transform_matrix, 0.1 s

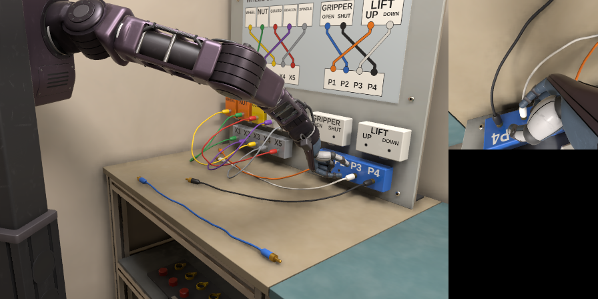R 326 -675 89, 18 -93 -31, 40 36 -84, 17, tips 12 19 104, 13 60 105, 5 36 62, -8 34 57, -18 33 50. Base. Camera -653 -626 408, 93 24 -28, 26 -97 1
matrix: -0.897 0.403 0.182 0.326 -0.027 0.360 -0.932 -0.675 -0.441 -0.841 -0.312 0.089; gripper: 0.017; thumb: 0.012 0.019 0.104; index: 0.013 0.060 0.105; middle: 0.005 0.036 0.062; ring: -0.008 0.034 0.057; little: -0.018 0.033 0.050
base: 0.000 0.000 0.000

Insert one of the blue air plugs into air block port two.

matrix: -0.816 0.578 0.000 0.310 0.147 0.207 -0.967 -0.649 -0.559 -0.789 -0.254 0.095; middle: 0.005 0.037 0.062; ring: -0.008 0.033 0.056; little: -0.017 0.033 0.049
base: 0.000 0.000 -0.001
